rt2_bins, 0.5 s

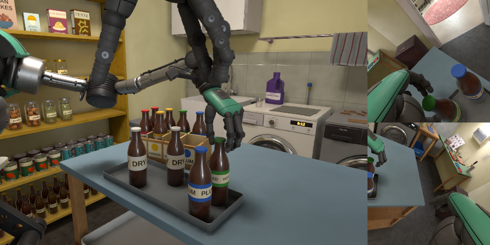R 400 -300 356, 0 0 -100, 100 0 0, 96, tips 15 -12 123, 21 106 124, 4 106 125, -13 107 122, -28 104 102. L 596 -23 169, 1 -1 -100, -40 91 -1, 43, tips 15 -18 124, 23 -76 126, 6 -76 125, -10 -40 66, -21 -39 60. Base. Camera 359 -559 368, 25 94 -25, 97 -25 1

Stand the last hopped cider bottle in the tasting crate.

0 128 128 128 128 128 128 0 128 128 128 128 128 128 128 128 128 128 128 128 128 128 128 128 128 127 128 128 128 168 128 124 128 128 133 128 128 133 128 128 128 128 128 128 128 128 128 128
